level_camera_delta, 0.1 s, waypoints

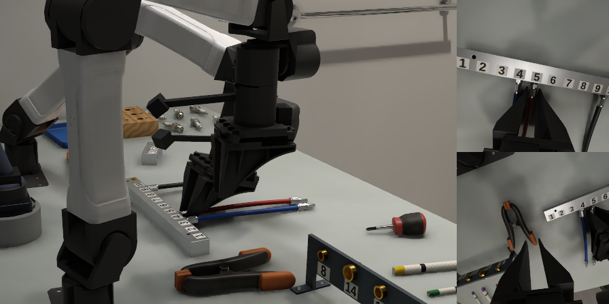R -3 359 983, -2 100 -1, -30 0 95, 21. L -58 458 1140, -26 96 -10, -47 -3 88, 20. Camera 1278, 1 30 95, 100 -2 0

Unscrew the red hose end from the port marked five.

R500500500500499501501 L499502497491501497499
